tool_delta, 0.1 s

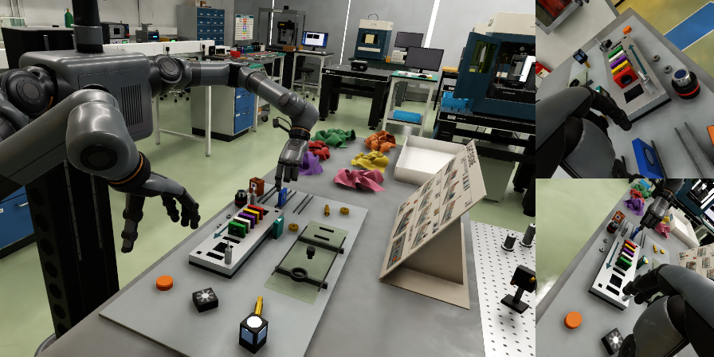R -171 360 562, -1 100 -1, 54 1 84, 96, tips 17 -13 122, 29 106 123, 6 107 125, -18 107 121. L 87 461 1029, 0 100 0, 29 0 96, 36, tips 16 -11 123, 27 -82 125, 6 -44 75, -13 -40 67. Base. Camera 545, 3 40 92, 100 -7 0

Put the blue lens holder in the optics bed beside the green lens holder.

R500500500t500500500i500500500m500500500r500500500 L500500503500500500501t500500500i500501500m500500500r500500500 B500500500
